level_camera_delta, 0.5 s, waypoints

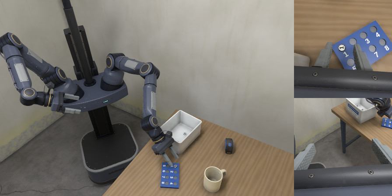R -415 731 878, 84 50 24, 30 -5 -95, 110. L 51 982 697, 48 76 -44, -67 0 -74, 41. Camera 1036, -5 63 77, 100 8 0

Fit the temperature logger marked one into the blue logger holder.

R500500500500500500500 L471432514500500500534
